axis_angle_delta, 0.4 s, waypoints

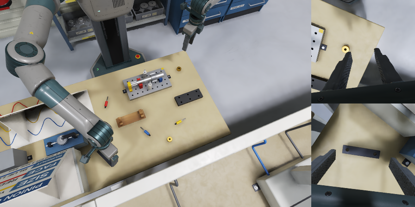R 796 -282 80, 8 -18 -98, -90 -44 1, 122. L 428 323 149, 1 0 -100, -48 87 -1, 51. Camera 960 -148 942, -32 20 -93, 40 92 6

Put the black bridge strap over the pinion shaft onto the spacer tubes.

right position: 0.6 -0.5 -6.4; rotation: 0.11 -0.65 -0.75 1.5
left position: -0.1 0.0 0.0
